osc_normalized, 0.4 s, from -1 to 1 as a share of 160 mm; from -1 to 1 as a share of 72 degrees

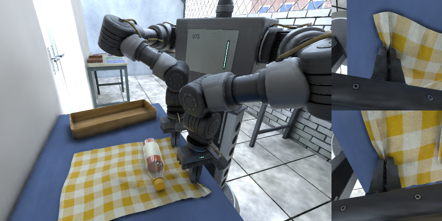R 323 14 14, 0 1 -100, 88 -48 0, 3. L 408 171 14, 0 1 -100, 88 -47 -1, 3. Base. Camera 743 358 439, -65 -61 -45, -69 72 2

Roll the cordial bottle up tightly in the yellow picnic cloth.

[0.037, -0.023, 0.185, -0.003, 0.003, 0.000, 1.00, 0.044, -0.017, 0.178, -0.005, 0.004, 0.001, 1.00, 0.000, 0.000, 0.000]
